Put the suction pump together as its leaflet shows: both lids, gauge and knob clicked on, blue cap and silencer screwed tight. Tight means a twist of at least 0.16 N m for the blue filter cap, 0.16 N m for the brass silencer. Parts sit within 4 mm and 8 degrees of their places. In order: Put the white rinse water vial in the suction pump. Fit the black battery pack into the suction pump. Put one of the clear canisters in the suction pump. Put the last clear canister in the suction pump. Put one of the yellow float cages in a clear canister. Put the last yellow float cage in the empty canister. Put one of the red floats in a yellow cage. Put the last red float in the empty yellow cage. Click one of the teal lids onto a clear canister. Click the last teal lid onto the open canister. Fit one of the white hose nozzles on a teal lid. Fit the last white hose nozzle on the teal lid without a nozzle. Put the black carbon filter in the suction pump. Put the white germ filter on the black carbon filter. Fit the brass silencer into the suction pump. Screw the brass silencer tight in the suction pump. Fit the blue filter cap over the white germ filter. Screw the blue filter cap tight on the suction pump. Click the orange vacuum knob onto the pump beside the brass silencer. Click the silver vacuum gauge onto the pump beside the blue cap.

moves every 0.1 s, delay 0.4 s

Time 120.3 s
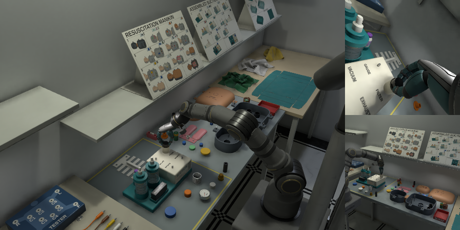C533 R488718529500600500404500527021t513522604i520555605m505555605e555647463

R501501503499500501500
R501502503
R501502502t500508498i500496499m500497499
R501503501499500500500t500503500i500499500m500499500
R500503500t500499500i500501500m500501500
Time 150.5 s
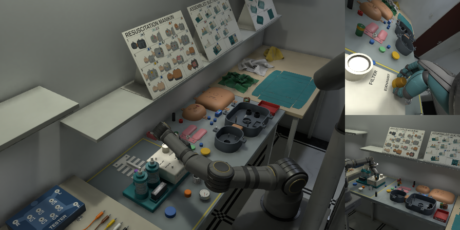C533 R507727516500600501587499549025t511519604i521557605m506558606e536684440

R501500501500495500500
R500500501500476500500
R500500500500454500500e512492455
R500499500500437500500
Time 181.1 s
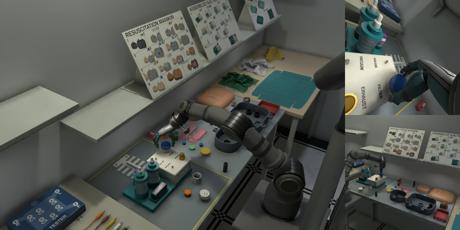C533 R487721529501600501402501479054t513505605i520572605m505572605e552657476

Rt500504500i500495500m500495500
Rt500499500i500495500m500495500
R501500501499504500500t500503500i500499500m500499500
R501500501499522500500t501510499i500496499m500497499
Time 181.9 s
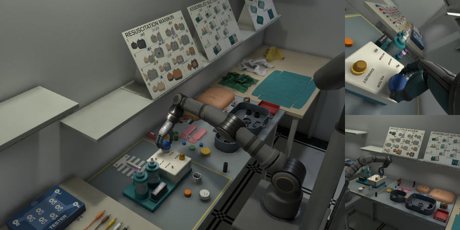C533 R488721529500600500421500438042t513510605i520565606m505564606e552664484

R502500500500571500500e499480441
R502501500500571500500t503517497
R502501500500571499500
R501500500501571499500e468540435
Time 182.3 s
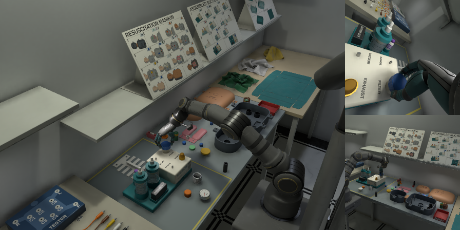C533 R488721529500600499400500494039t512512605i520564606m505564605e553651468

R500499499502571500500
R499498499502572500500
R499498499502572500500
R499499499502572499500
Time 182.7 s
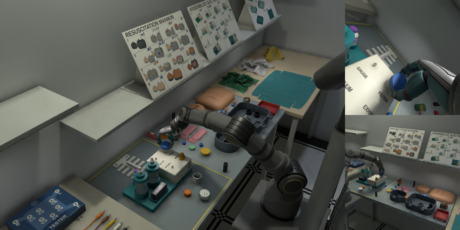C533 R488721530500600498424502565039t512513604i521565606m506565605e549652450

R499500499502569498500t502512498i499492498m499493498
R500500499501552498500t502504500i500498500m500497500
R500500499501533499500t502500500i500501500m500501500
Rt502499500i500502500
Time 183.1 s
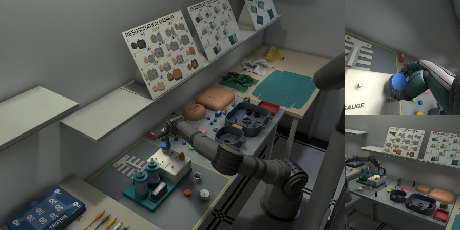C533 R488721530499600498491502600039t512513604i520564606m506564605e538673441

Rt501499500i500502500m500502500
Rt501498500i500502500m500502500
Rt500495500i500506500m500505500
Rt500493500i500509499m500509499
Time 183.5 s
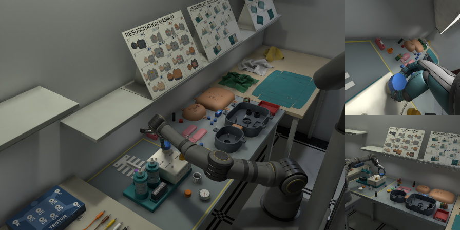C533 R488721529499600500544500590042t512511604i521566606m505566606e536680450

Ri499506500m500506500
R501500501500494500500t500497500m500503500e500501492
R500499501500475500500
R500499501500454500500
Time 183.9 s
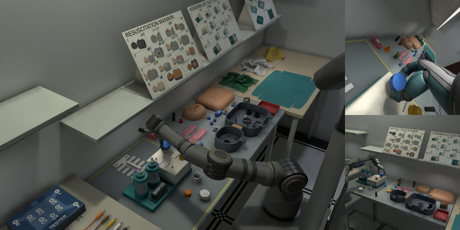C533 R488721529500600500546500589049t513508604i521570606m505570606e536680451

R501499500500438500500e514462462
R502500500500431500500
R503501500501429500500
R502501500501429500500e535430529
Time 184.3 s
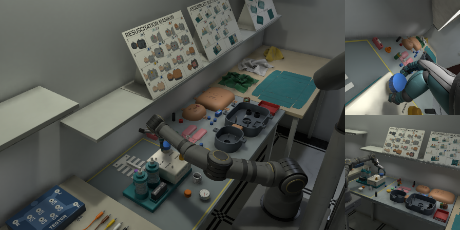C533 R488721529500600499535501594058t513504605i520575606m506575606e536678446

R502501500501428500500
R501498500501428501500e535454560
R499496501501428502500
R499494501500427503500
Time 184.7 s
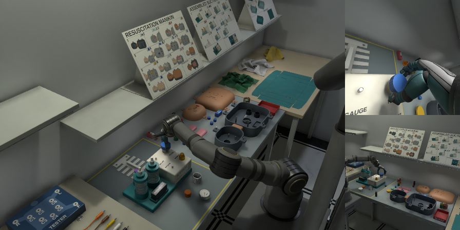C533 R488721529500600498454502589058t513504605i520575606m505575606e544660443

R499495502500427503500
R500496502499427502500t500504500i500498500m500496500
R500498502499427502500t500505500i500497500m500495500e494545559
R502499501499434501500t500505500m500495500
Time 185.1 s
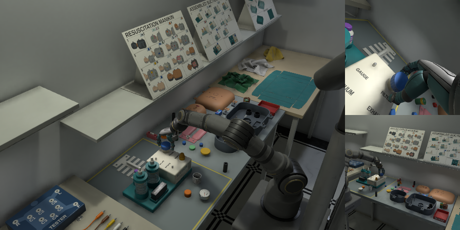C533 R489722529502600499409502540058t513504605i520575606m505575606e553649462

R503501501498454500500t500505500i500497500m500495500
R504501500499475500500t499500500i500497500m500495500
R503501500499490500500t500499500m500495500
Ri500497500m500494500
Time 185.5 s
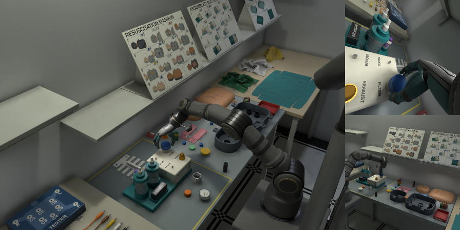C533 R487721529500600501407500464052t513507605i520573606m505571606e552659480

Ri500496500m500494500
Rm500500499
Ri500495499m500500499
R501500501500510500500i500495499
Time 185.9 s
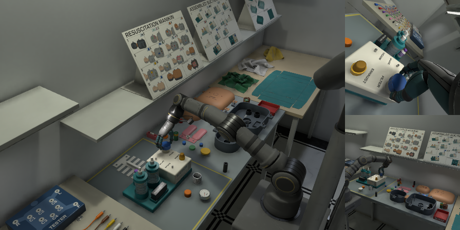C533 R488721529500600500422500437046t513508605i520569606m505565606e552665485

R500499501500530500500i500497500
R500499500500550500500t500505500i500498500m500498500
R501499500500563500500t500511499i500496499m500495499e506454448
R502500500500568499500t501516498i499493499m500492498
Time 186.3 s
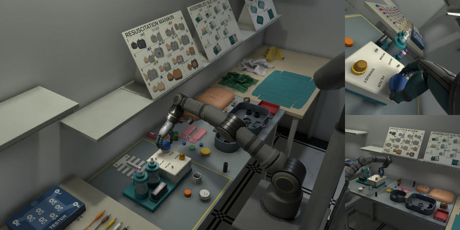C533 R488721529500600500422500437045t513508605i520565605m505566605e552665485

R502500500500570500500t502516498i499492499
R502500500500571499500t503517498i499490499m499490498e496485442
R502500500500571500500t503516498
R502500500500570500500i499489498e473525434
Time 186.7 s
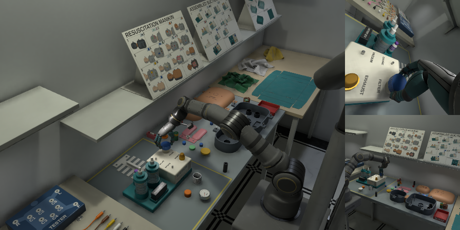C533 R488721529500600500402500482040t511511604i520564605m506564605e554652471

R501499500501570500500t503514498
R500499499502570499500
R499498499502571499500
R499498498502571499500
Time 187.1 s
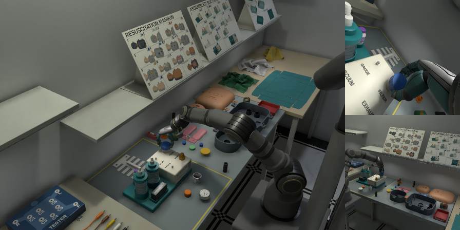C533 R488721530501600498417501556039t512513604i521565606m505564605e551650454

R499499498502571499500
R500499499502562499500t501509499i499494499m500495499
R500500499502544498500t501501500i500499500m500499500
R500500499501525499500t502499500i500501500m500501500
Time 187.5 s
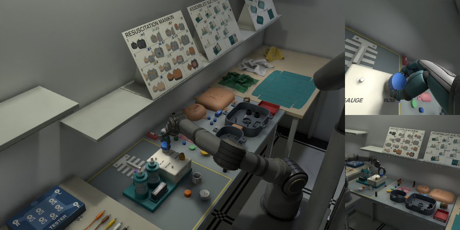C533 R488721530499600498478502598039t513512605i521564605m505563605e540670441

R500500499500511499500t502499500i500502500m500501500
Rt502498500i500502500m500501500
Rt501497500i500503500m500502499
Rt500493500i500507500m500509499
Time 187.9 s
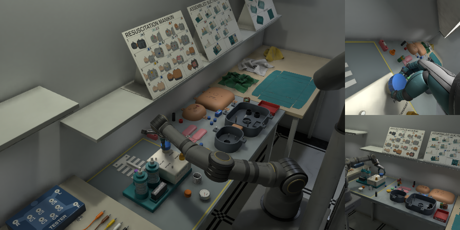C533 R488721530499600500542500591042t512511605i520565605m505565606e536680449

Ri500508500m500511499
Rt500496500m500507500
R500500500500487500500m501502500e501497485
R500499500500466500500
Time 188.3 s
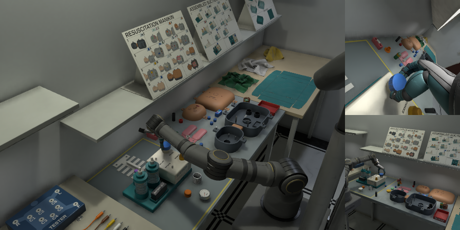C533 R488721529500600500545500589046t513509605i521568605m505567605e536680451

R500499500500446500500m500499500e510471461
R502499500500434500500m500499500
R503500501501430500500e525440490
R503501501501429500500
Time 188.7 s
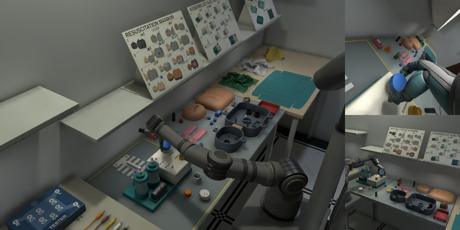C533 R488721529500600500540500592059t513504605i521575605m505576605e536679447

R502502500501429500500
R501500500501429501500e538444557
R500497500501429501500
R499494501501428502500
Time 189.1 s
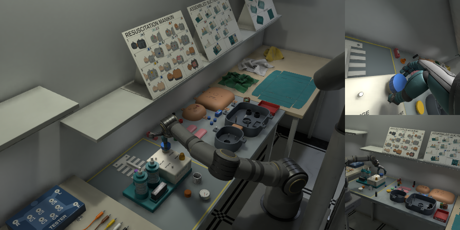C533 R488721529500600498463502593059t513503605i520575605m505575605e542663442

R499494502500428502500
R499495502499428503500e502521559
R500497502499428502500t500504500i500496500m500495500e495536558
R501499502499428502500
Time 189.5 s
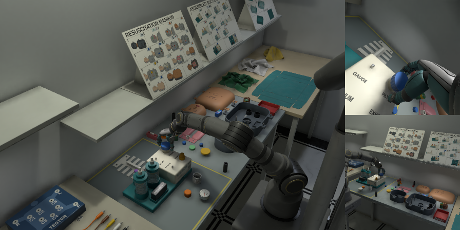C533 R489722529502600500409502541059t513503605i520575605m505575605e553648459

R502500502499441501500i499496500m500495500
R504501501498462500500t499504500i500495500m500495500
Rt499504500m500495500
R503500500i500495500m500495500
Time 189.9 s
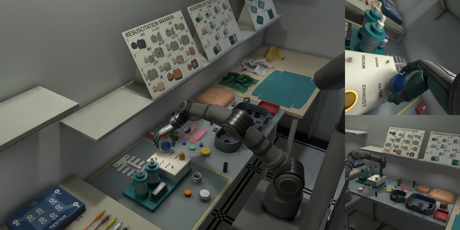C533 R488721529501600501403501475055t513505605i520573605m505572605e553656477

Rt500504500i500495500m500495500
R501500500500500500500t500504500i500495500m500498500
Rt500499500i500499500m500499500
Rt501506499i499497499m500497499
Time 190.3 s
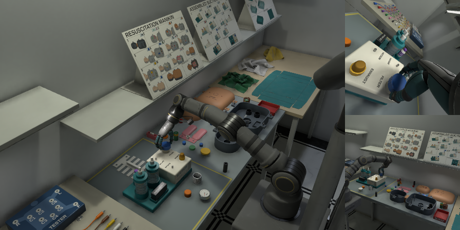C533 R488721529500600500422500437044t512510605i520567606m505566605e553666486

Rt501513498i499494499m500493498
R500499501500505500500t501517498i499492499m500491498
R500499501500523500500
R500499501500543500500t502516498i499490499m500490498
